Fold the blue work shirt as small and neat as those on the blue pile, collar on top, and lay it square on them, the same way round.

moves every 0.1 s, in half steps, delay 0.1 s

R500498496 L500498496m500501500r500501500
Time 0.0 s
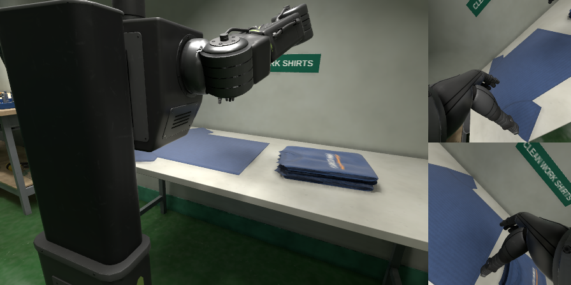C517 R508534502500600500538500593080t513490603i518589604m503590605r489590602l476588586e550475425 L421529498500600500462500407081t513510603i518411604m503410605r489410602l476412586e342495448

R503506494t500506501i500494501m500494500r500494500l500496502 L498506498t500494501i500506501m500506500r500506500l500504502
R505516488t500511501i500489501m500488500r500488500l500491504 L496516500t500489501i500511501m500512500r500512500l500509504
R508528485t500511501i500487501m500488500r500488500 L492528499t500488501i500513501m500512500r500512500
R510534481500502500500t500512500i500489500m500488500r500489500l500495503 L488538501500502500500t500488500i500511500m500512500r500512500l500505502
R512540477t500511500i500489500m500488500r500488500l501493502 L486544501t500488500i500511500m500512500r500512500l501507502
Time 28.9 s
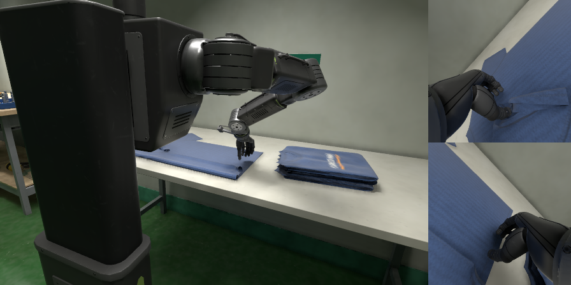C517 R529592491500600500544500590035t513516605i517563605m503563605r490564602l476565592e562509420 L424590547500600500447500415035t512485605i518437606m503437605r490436602l477434592e368530469

L463508428485508509500
L464512432485508509500
L471516443485508509500
L480518458487508509500
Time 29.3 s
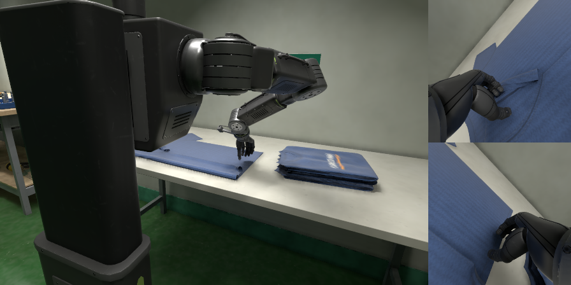C517 R529592491500600500544500590035t513516605i517563605m503563605r490564602l476565592e562509420 L418592536495600493443491418035t512485605i518437606m503437605r490436602l477434592e361527464

L488518475
L495520487494502503500
L499520494
L500522496
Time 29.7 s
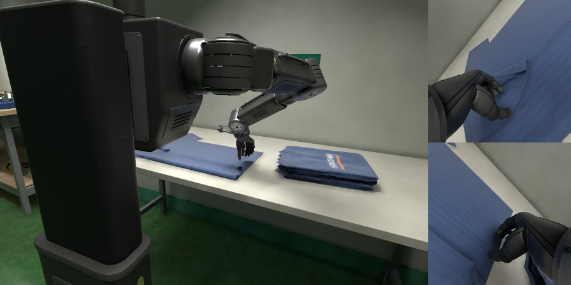C517 R529592491500600500544500590035t513516605i517563605m503563605r490564602l476565592e562509420 L416596534492599489442486420035t512485605i518437606m503437605r490436602l477434592e361528464

L500520496
L502518498
L506512503
L509506509
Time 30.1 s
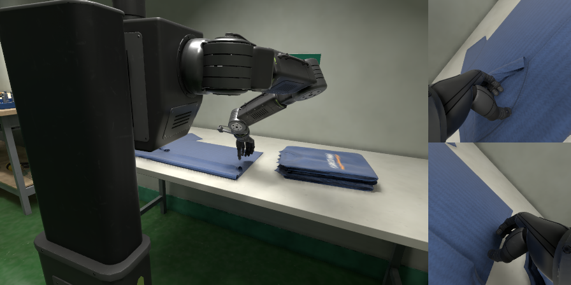C517 R529592491500600500544500590035t513516605i517563605m503563605r490564602l476565592e562509420 L416599534492599488442486420035t512485605i518437606m503437605r490436602l477434592e362530464

L515500515
L518498518
L518498520
L520498522
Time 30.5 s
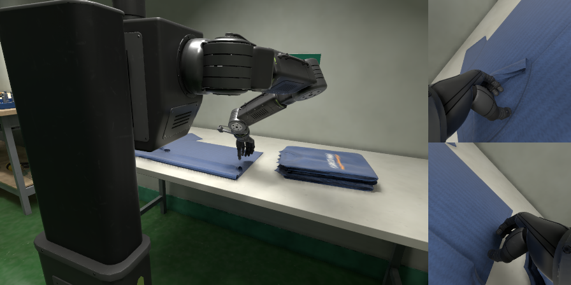C517 R529592491500600500544500590035t513516605i517563605m503563605r490564602l476565592e562509420 L419599537492599488442486420035t512485605i518437606m503437605r490436602l477434592e365531466

L522498524
L524498526
L525498529
L527498531
